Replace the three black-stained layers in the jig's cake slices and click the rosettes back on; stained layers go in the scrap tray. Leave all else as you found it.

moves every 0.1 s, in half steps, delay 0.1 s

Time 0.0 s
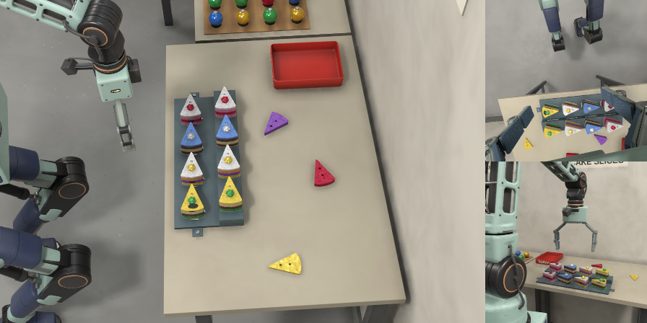C555 R436787472499600500479500598138e354690486

hold
B504501500
B513504500
B526509500
B538513500
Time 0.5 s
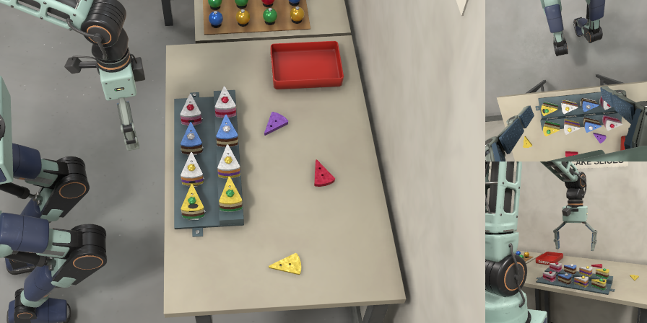C555 R439787474500600500479500598138e356690487

B549516500
B555518500
B558520500
B557520500
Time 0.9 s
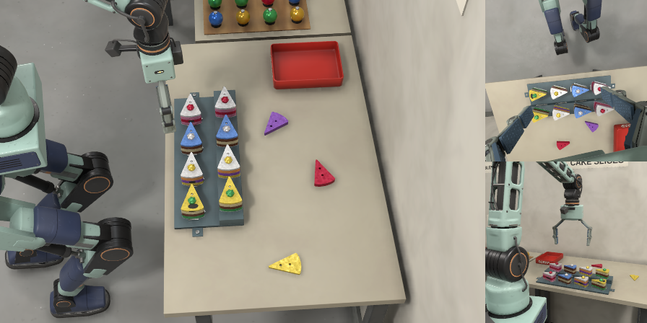C555 R458787486500600500479500598138e374690497

B555519500
B548516500
B539513500
B528509500
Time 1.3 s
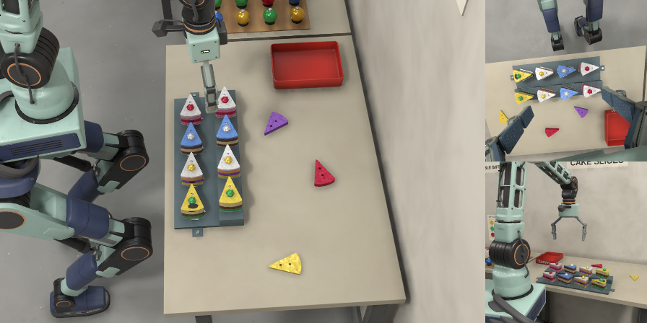C555 R479787498499600500479500598138e395690510

B515505500
hold
hold
hold
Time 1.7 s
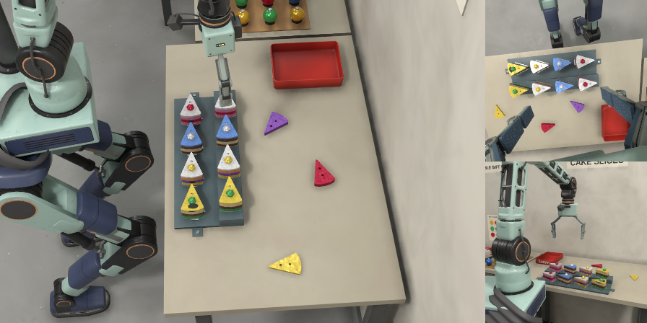C555 R484787501499600500479500598138e402690515

hold
hold
R495500484500512500484
R491500464499526498460
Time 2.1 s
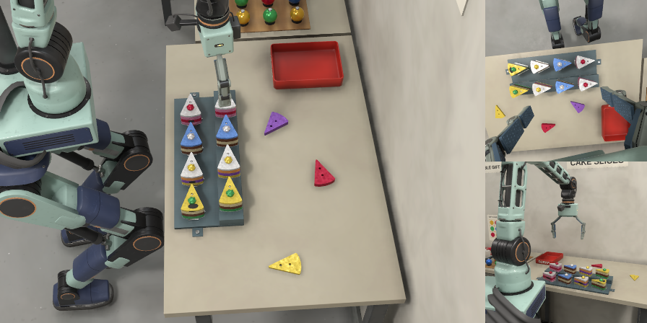C555 R484787501499600500480500598138e402690514

R482500441499544498460
R477500423500558500460
R475500413500562500460
R475500408500566500460
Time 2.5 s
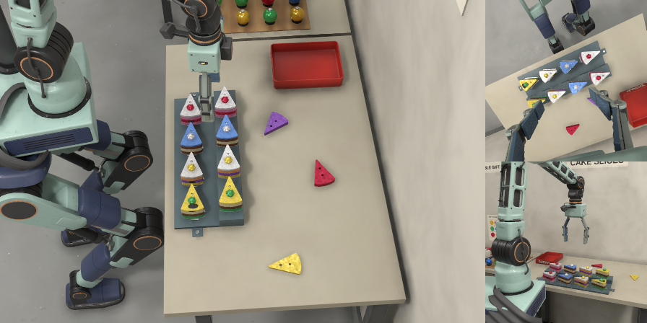C555 R480787487500600500515500599093e400690513

R474502407500570500460
R473506409500568500470
R472518408498568501500
R474532411498564501500
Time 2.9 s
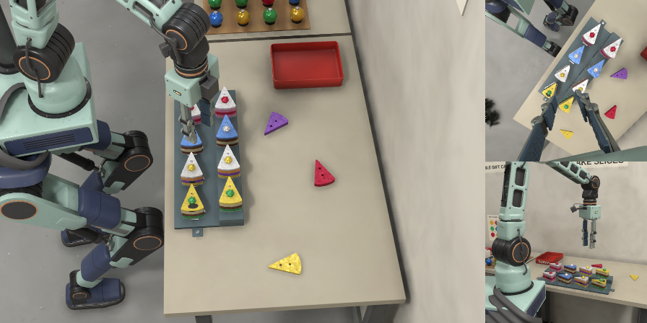C555 R474788467500600501563499578042e402690511

R478552422500558500500
R480570433500550500500
R486582452497534499500
R491584473497520499500
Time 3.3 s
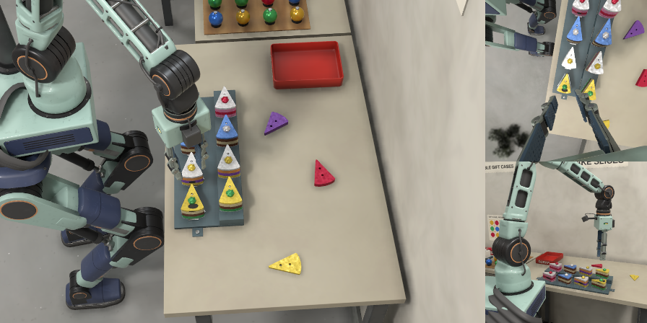C555 R469801451500600501589500546042e410693505

R496568489497510499500
R500546496
R500522500
R500508500500500500500
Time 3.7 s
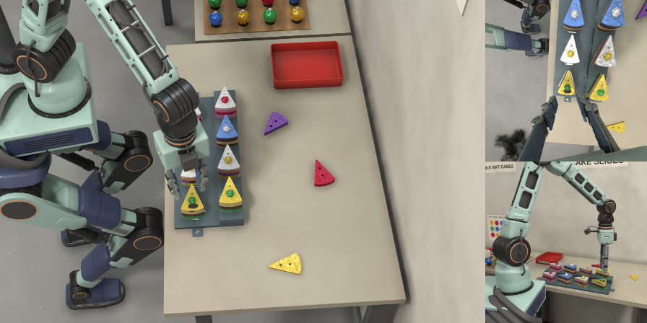C555 R468814449500600500592500540042e417695502

hold
hold
R501514506500500500491
R503530512500498500500
R503544512
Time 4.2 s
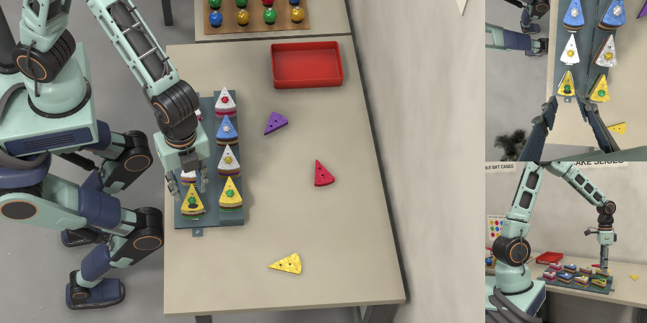C555 R468815449500600500592500540040e418696501

R501548509
R502542503
R501532502
R500518500
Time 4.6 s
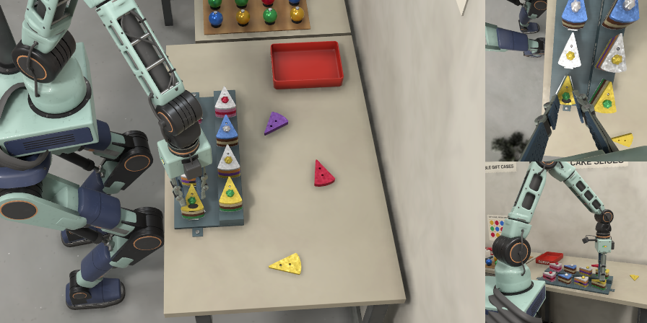C555 R469825451500600500591500541033e423698499

R500508500
R500502500
R500502500500500500490
R500502500500500500490
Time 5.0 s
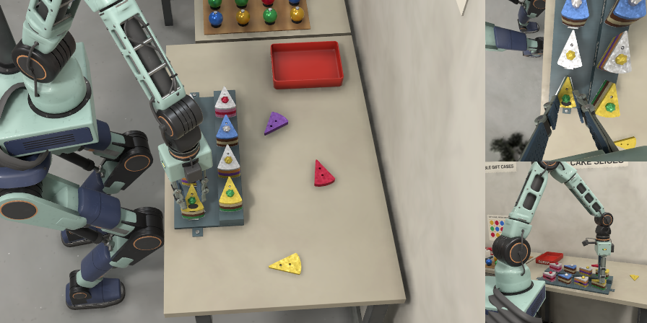C555 R469827451500600500591500541033e424699499

R500502500500500500490
R499502498500500500475
hold
R500502500
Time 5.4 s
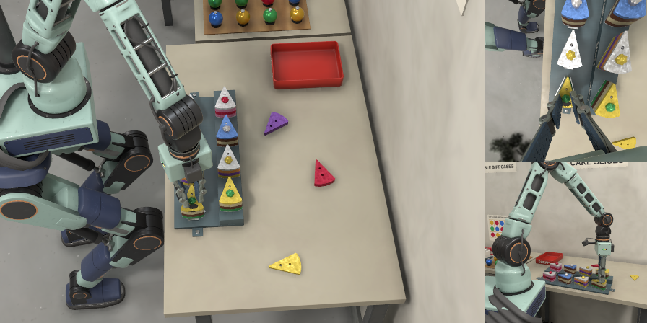C555 R469827451500600500591500541017e424699499

hold
hold
hold
hold
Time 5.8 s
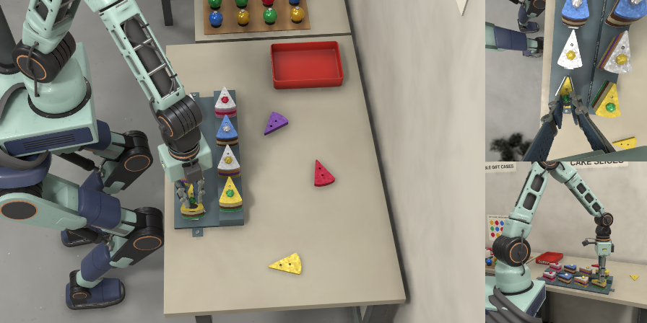C555 R468827451500600500591500541015e424699499

R500492500
R500482500
R500474500
R500476500
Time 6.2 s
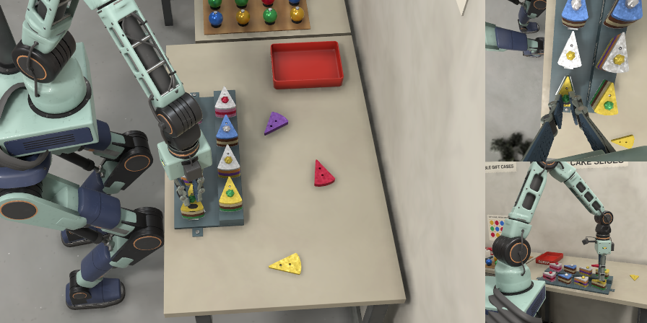C555 R468825451500600500591500541015e423698499

R500486500
R500496500
hold
hold
R502492487
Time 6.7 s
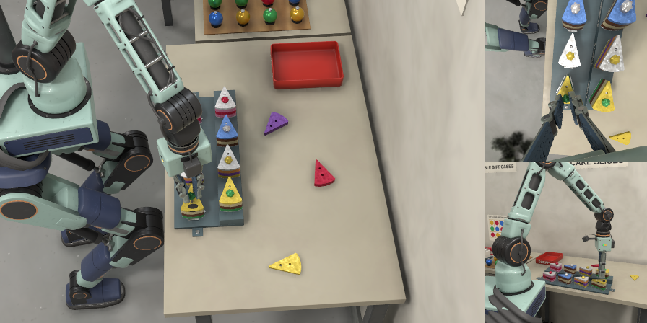C555 R469822451500600500591500541015e422697500

R506486471
R511488447
R515494426
R517504414
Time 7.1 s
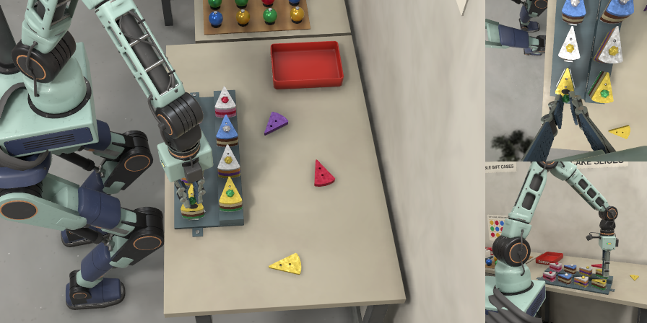C555 R470820445500600500591500541015e423698498

R517518414
R514544429
R510566453
R505568476
